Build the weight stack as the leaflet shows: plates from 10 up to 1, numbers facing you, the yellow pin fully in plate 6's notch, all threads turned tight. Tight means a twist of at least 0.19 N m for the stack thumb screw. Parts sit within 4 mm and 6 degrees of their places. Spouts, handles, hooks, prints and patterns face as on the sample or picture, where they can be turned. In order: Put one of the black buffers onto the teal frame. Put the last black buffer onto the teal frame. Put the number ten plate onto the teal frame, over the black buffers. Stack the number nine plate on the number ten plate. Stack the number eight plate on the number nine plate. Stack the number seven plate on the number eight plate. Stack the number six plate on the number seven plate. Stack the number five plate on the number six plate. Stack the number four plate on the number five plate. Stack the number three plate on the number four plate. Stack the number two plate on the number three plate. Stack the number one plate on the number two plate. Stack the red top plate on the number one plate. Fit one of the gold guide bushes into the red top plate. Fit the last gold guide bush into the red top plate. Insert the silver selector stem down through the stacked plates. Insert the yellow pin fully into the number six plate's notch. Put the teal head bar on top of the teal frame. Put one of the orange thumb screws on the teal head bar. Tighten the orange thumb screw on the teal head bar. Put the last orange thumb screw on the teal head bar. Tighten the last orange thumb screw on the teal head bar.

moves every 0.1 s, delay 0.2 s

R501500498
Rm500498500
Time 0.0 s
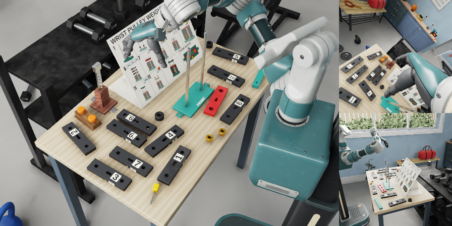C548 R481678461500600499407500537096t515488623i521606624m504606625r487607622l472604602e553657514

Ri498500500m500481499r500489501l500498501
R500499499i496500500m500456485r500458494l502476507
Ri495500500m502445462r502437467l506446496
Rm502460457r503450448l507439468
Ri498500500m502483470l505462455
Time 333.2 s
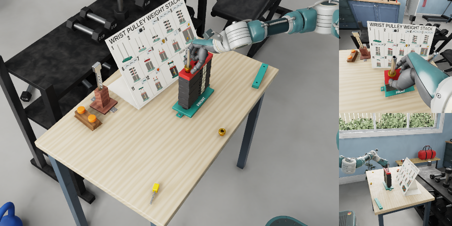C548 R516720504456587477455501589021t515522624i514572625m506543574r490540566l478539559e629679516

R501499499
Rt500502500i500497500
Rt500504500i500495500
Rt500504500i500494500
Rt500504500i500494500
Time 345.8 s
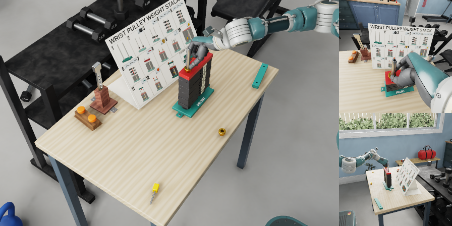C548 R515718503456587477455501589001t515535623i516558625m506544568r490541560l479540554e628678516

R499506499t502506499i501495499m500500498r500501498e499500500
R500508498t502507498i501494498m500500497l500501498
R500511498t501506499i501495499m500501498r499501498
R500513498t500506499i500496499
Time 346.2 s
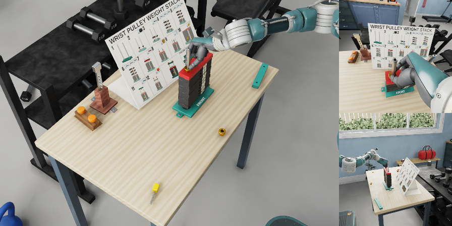C548 R515719504455586477455500589002t515534624i516557625m506544566r490542559l479540554e628678516

R499514498t500505499i500497499
R499515497t500504499i500498499m500499501r500499501l500499501
R499513497t500503499i500499499m500499503r500499502l501499502
Rt499502499i500499500m500499503r500499503l501499503
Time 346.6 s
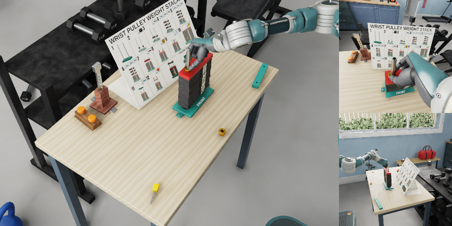C548 R515720504455586477455500589002t516534624i516558625m506545565r490542558l478541552e628679516

Rt499505499i500497499m500500503
Rt500509498i501492498m500500501l500500501
Rt500514496i502487496m500501498r500501498l500501498
R499512497t500515495m500500497
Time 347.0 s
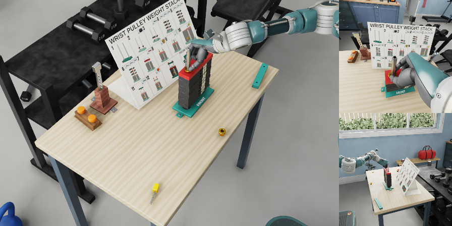C548 R515721504455586477455500589002t516534624i516558625m506544568r490541561l479540555e628679516

R499513497t500513496i501489496m500500497r500501497
Rt500510497i501492497m500500497r500501497l500501498
Rt499507498i500494498m500501498
R499509497t499505499i500496499r500500499l500500499
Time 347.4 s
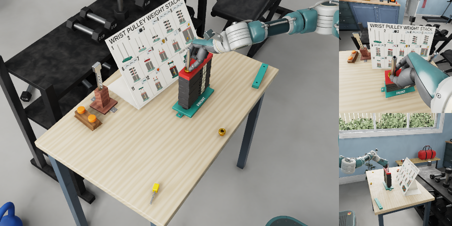C548 R515721504454586477455500589002t516534624i516558625m507544565r490542558l478541553e628679516

R499505497m500500501r500500501l501499501
R499501497
R499497497t500504499i501497499m500499502r500499502
R499496497t500503499i501498499m500500502l500500501
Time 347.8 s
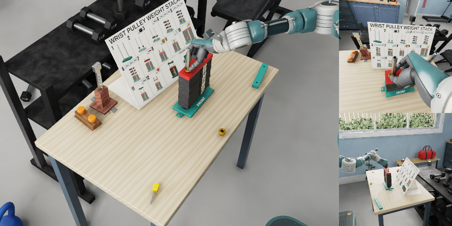C548 R515721504455587477455500589002t516534624i516558625m507544564r490543558l478541552e628679516

Rt500502499i500499499m500500503r500499502l500499502
Ri500499500m500500503r500499502l500499502
Rt502505499i500496499r500500502l501499502
Rt502509498i501491498l501500500
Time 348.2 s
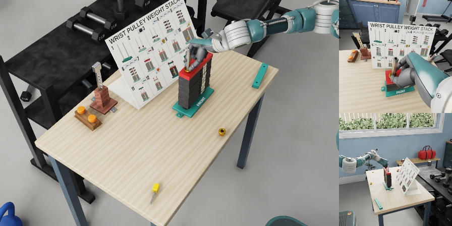C548 R515720503456587477455501589002t515535624i516559625m507544568r490541561l478540555e628679516

Rt502511497i501489496m500500498r500501498l500501498
Rt502508497i501492497m500500497l500501498
R501498500t502506498i501494498r500501497l500501498
Rt502504499i501497499m500500498
Ri500497499m499500500
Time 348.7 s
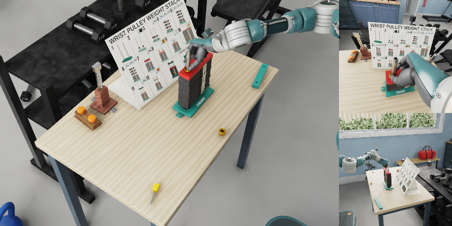C548 R515720503456587477455501589001t515535624i516557625m507544566r490542558l478541553e628679516

R500499499t501504499i500498499m500500501r500499501l500500501
Rm500500502r500499502l501499502
Rt500502500i500499500m500500501r500500501l500500501
Rt501500500i500500501m500500499r500501499l500500499
Rt500499500i500501500
Rt500499500i500502500
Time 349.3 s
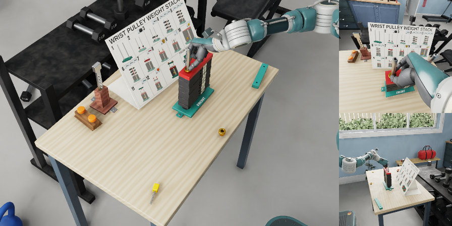C548 R515720504456587477455501589003t515533624i516558625m507544566r490542558l478541553e628679516

Rt500498500i500503500
Rt500497500
Rt500491500i499509500m500500502r500500502l500500502
Rt500487500i499514500m500498504
Rt500483500i499518500m500498504r500497504l501497503
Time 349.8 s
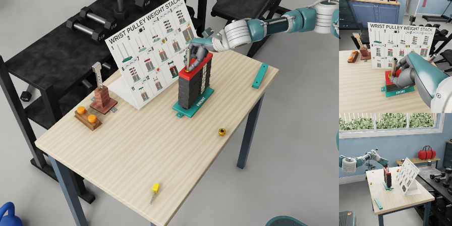C548 R515720504456587477455501589007t515530624i516561625m507544566r490542558l478541553e628679516

Rt500486500i500515500m500498504r500498504l501498503
Rm500501505r500498504l501499503
hold
Rr500500502l500500502
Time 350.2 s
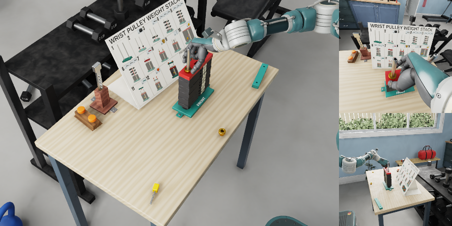C548 R515720504456587477455501589034t515513625i515581625m507542571r490540563l479538556e628679516

hold
Rr500501501
Rr500500501l500500501
hold
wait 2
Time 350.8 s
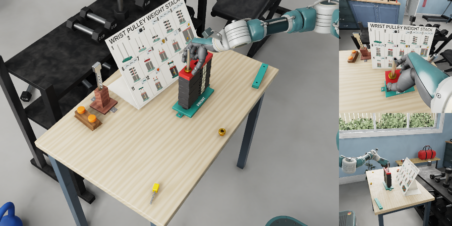C548 R515720504456587477455501589038t515510624i515583625m507543574r491540566l479539559e628679516

hold
R506495500
R517487501
R527479501501499499500e524485508
R531473499502497496500e525479509
R526469500504494493500
R516467503507491489500
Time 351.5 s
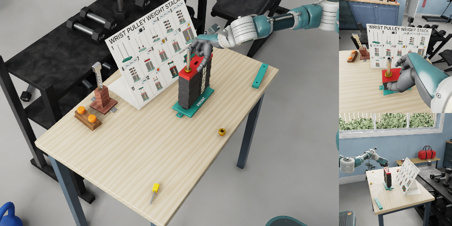C548 R525712504458588477453500589038t515510624i515583625m507543574r491540566l479539559e637673519

R505465507509490486500
R496463509509490486500
R486465509510489487500
R477470509511489487500
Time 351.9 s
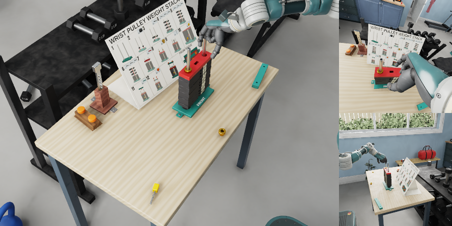C548 R529698508476596484442500582038t515510624i515583625m507543574r491540566l479539559e634664520

R473486509511489488500
R476508508512490488500e470493492
R486529506512490489500e478502493
R497541505513489490500e489508496
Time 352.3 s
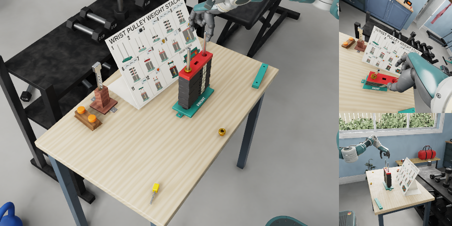C548 R520693512496600497430499571038t515510624i515583625m507543574r491540566l479539559e620657518

R507548504513489490500
R513549503513490491500
R512543500510492493500
R508533500506496496500
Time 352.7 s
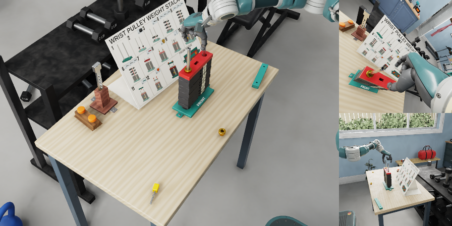C548 R520709515509599514421498561038t515510624i515583625m507543574r491540566l479539559e617662516

R504525499503498499500
R502522498
R501515499e500505499
R500506499e498501499
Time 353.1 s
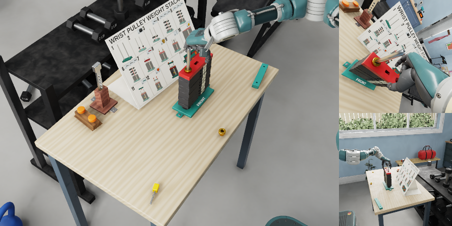C548 R524723516512597522417498556038t515510624i515583625m507543574r491540566l479539559e618667516

R500500499e499498500
hold
hold
hold
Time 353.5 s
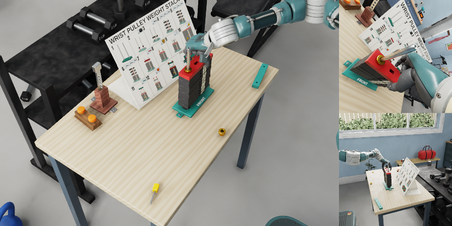C548 R524726516512597522417498556038t515510624i515583625m507543574r491540566l479539559e618667516

R498499500
R497499501
R496499501
hold
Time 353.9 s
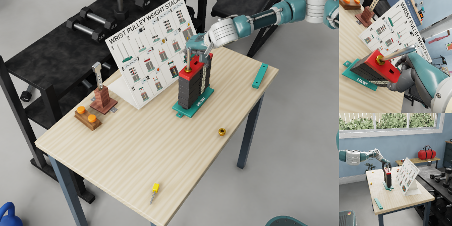C548 R523726517512597522417498556038t515510624i515583625m507543574r491540566l479539559e617667516

R499499499
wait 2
R499500499
hold
R499499499t500501500
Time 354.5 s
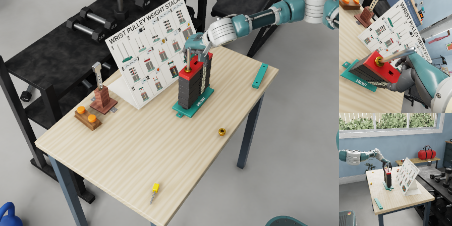C548 R522726517512597522417498556038t515510624i515583625m507543574r491540566l479539559e617667515

R500499499
hold
Rt500502500
hold
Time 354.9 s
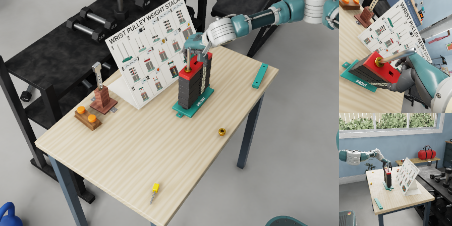C548 R522726518512597522417498556039t515510624i515583625m507543574r491540566l479539559e617667515

hold
R500499499
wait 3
R502489497
R503477496
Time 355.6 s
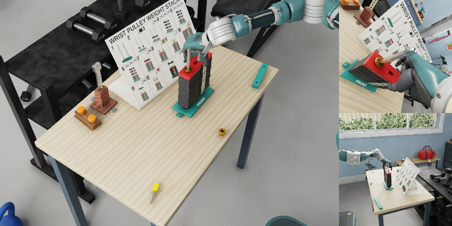C548 R522726518512597522417498556038t515510624i515583625m507543574r491540566l479539559e617667515

R503466497
R502460497t500499500
R501456499
R500458499e498479501
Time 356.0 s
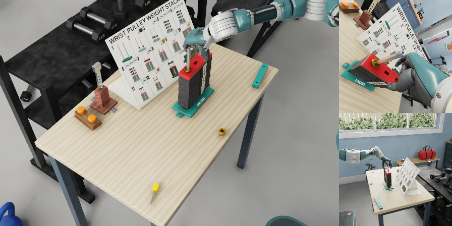C548 R523716517512597522417497556037t515511624i515583625m507543574r491540566l479539559e618662517

R500466499
R500474498
R500486498
hold
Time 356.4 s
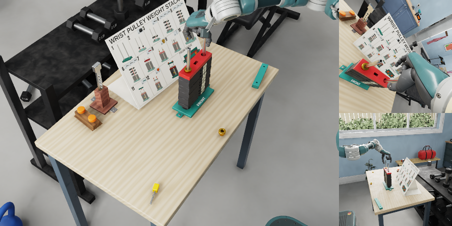C548 R523700517512597522417498556038t515510624i515583625m507543574r491540566l479539559e618655517

hold
hold
R501499498
R506502493499500501500t500505500i500495500
R514509485496501503500
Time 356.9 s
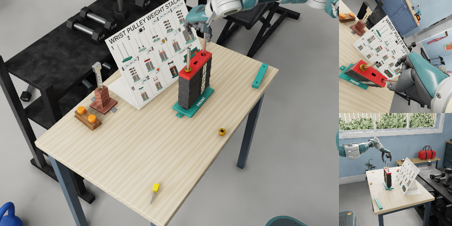C548 R523698517512597522417498556038t515510624i515583625m507543574r491540566l479539559e618655517

R522517477492501505500i500495500
R526523471490502506500t500504500i500497500
R525528468489502507500t500501500
R522532467488502508500t500507499i500493499m500500499r500501499l500501499e526519503
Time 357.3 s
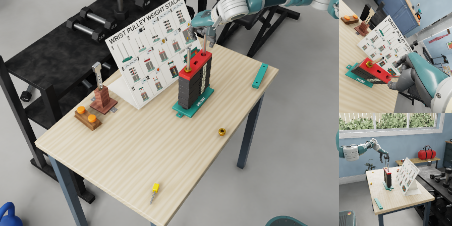C548 R530704508506599512418498557030t515515624i515577625m507543574r491540566l479539559e626660519

R519535467488502508500t500501500i500499500m499500500r499500500l500501500e525518502
R516537468488502508500t500507499i500493499m500500499r500500499l500500499
R513539469488501508500t500498500i500503500m500500501r500500501l501500501
R511541471488501509500t500498500
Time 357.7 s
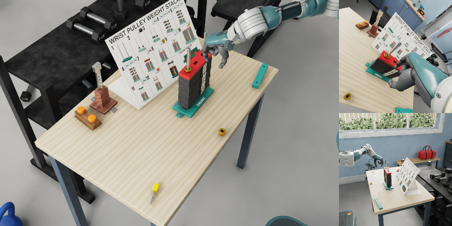C548 R538719494495600495420499560024t515520624i515573625m506543573r490540565l478539559e635668520

R510542472488502509500i500504501
R510542472488502509500
R511542472488502509500e518525493
R512542473488502509500e519525491
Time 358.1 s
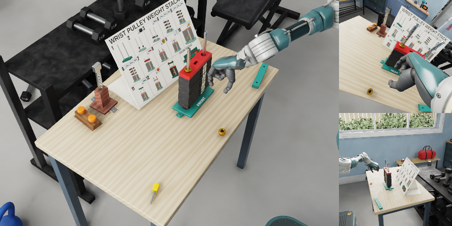C548 R542734484483597480421499562027t515518624i515576625m506543574r490540566l479539560e643680518

R512538476489502509500e519524490
R511531481490502508500
R508520487493501505500
R504509493
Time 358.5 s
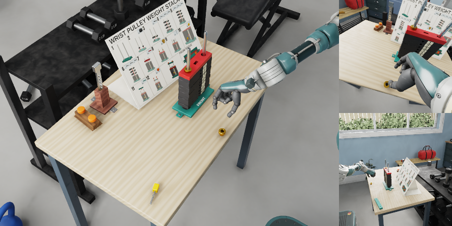C548 R546750473471589465423500564027t515518624i515576626m506543574r490540566l479539560e650690514

R501502497500500501500
hold
hold
hold
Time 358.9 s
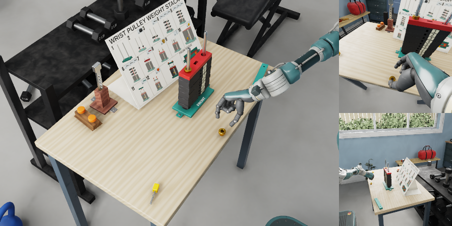C548 R547754470468586461423500564027t515518624i515576626m506543574r490540566l479539560e652691513

R500513500
R500527500
R500531500
R500527500
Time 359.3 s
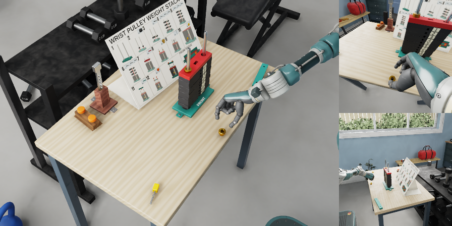C548 R547760471468586461423500564027t515518624i515576626m506543574r490540566l479539560e652694511

R500522499e497509495
R500518499
R500510499
hold
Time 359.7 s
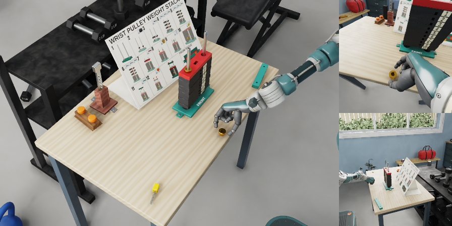C548 R547769471468586461423500564027t515518624i515576626m506543574r490540566l479539560e651699509

R500499499
hold
Rt500503500i500497500
Rt500505500i500495500
Rt500505500i500495500
Rt500504500i500494500
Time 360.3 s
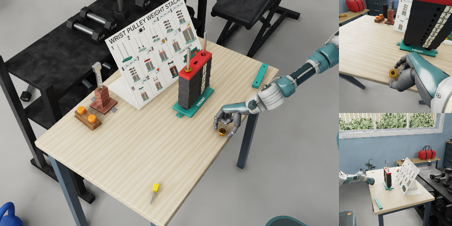C548 R547771471468586461423500564025t515519624i515574626m506543574r490540566l479539560e651699508

Rt500503500i500494500
Rt500503500i500494500
Rt500503500i500494500
Rt500504500i500494500
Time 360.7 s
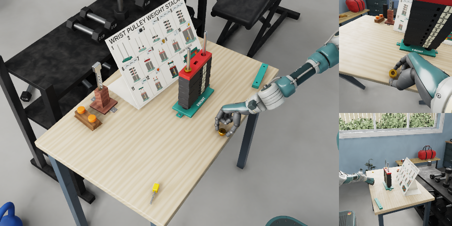C548 R547770471468586461423500564016t515524624i515567626m506543574r490540566l479539560e651699508

Rt500499500i500498499
Rt500506499i501493498m500500499r500500499l500500499
Rt501513497i502487496m500500497r500500497l500500497
Rt501518495i502484494
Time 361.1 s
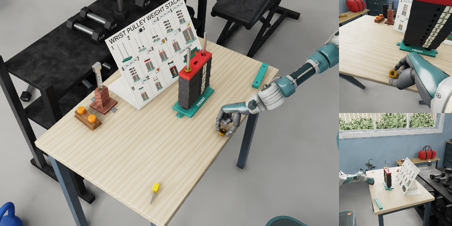C548 R547770471468586461423500564014t515524624i515563626m506543574r490540566l479539560e651699508

Rm500500497r500500497l501500497
Rt502518495i503484494m500500497r500500497l501500498
Rm500500497r500500497l501500498
Rm500500497r500500497l500500498
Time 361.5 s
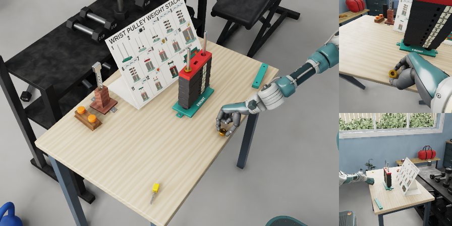C548 R547771471468586461423500564011t515526624i515562625m507544571r490540563l479539556e651699508

hold
R500498499m500500497r500500497l500500498
R500489499
R500478499m500500497r499501498l500501498
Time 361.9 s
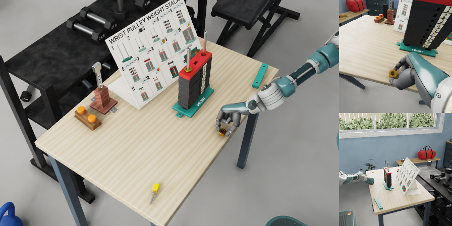C548 R547771471468586461423500564012t515526624i516562625m507544568r491540560l479539554e651699508

R500465500
R500457501m500501498e503477512
R497453511500501500500m500501498r500501499l500501499e502471514
R494453522e502469513
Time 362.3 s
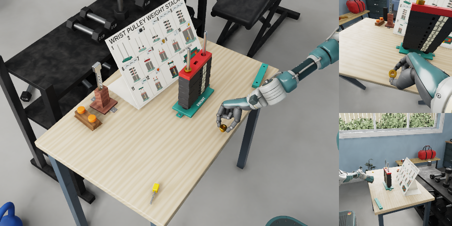C548 R547760471467586462424500564012t515526624i516562625m507544564r490541557l479540552e652693512

R492453528500502500500e504469512
R491454529500503500500r500502499e504471510
R490454529500504500500e503472509
R490453529500505500500
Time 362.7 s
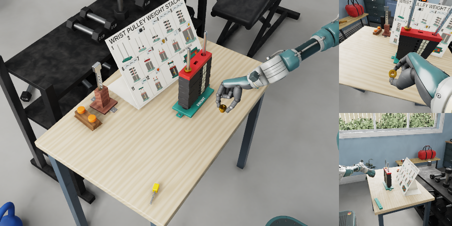C548 R544740481467586462425500566012t515526624i516562625m507545563r490542556l478541551e653680517

R490453528500505500500
R490453527500506500500
R489453527500507500500
R489453527501509500500
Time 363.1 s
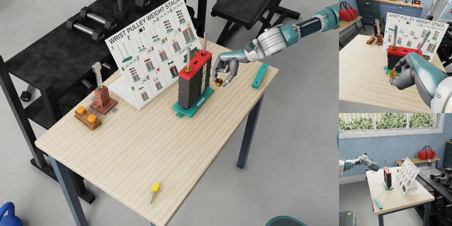C548 R539718495464586465431500572012t515526624i516562625m507545563r490543556l478541551e653671520

R488454528501510500500e490483503
R488456529500511500500e489482503
R489459534500512500500
R491464538500512500500
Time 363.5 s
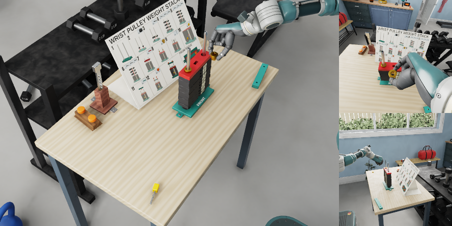C548 R535702506460587470440500580012t515526624i516562625m507545563r490543556l478541551e650664521

R493474539500511500500
R495485535500509500500
R497501522501505500500
R499514509501502500500
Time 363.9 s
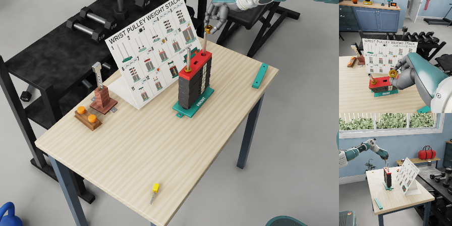C548 R531689522456586476454501589012t515526624i516562625m507545563r490543556l478541551e646660521

R500514500
R500505498
hold
hold
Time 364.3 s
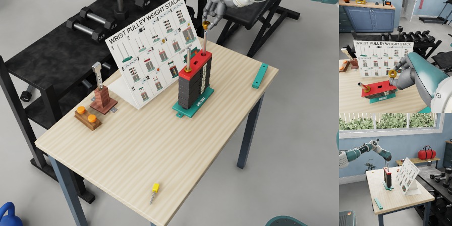C548 R530692527455586478456500590012t515526624i516562625m507545563r490543556l478541551e646662521

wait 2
R500503499
R500507500
R500509500
R500508499
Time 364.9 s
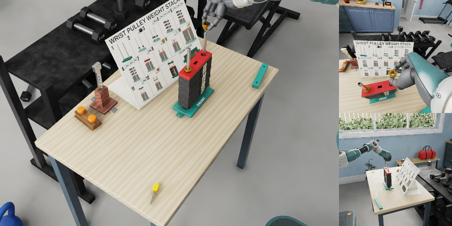C548 R530694527455587478456500590012t515526624i516562625m507545563r490543556l478541551e646662521

R501507498
R501507498
R501507499
hold
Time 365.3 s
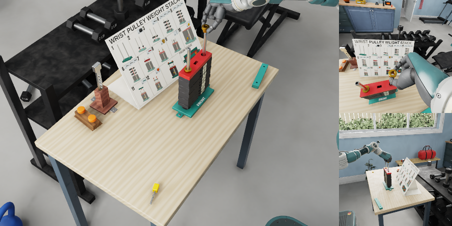C548 R530697527455586478456500590012t516526624i516562625m507545563r490543556l478541551e646664521

Rt502518495i502485495l500501500
hold
R500500499
R500508499
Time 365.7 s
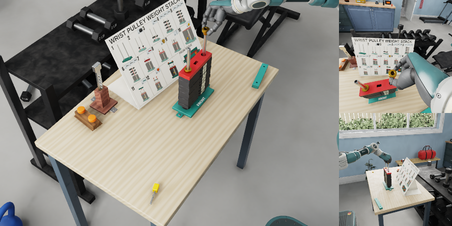C548 R530698527455587478456500590012t516526624i516562625m507545563r490543556l478542551e646664521

R499518499
R499528500e500507499
R499534500
R500536500
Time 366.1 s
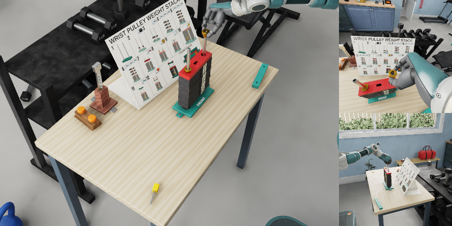C548 R530705527455587478456500590012t516526624i516561625m507545563r490543556l478542551e647666521

R500534499
R500525499
R500517499
R500511499
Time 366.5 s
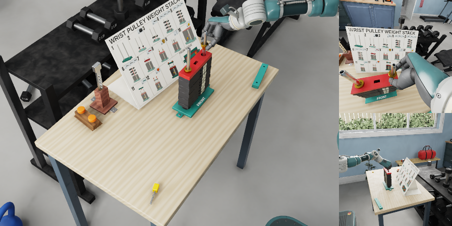C548 R530718527455587478456500590012t516526624i516561625m507545563r490543556l478542551e646671520

R499508500
hold
R500501499
hold
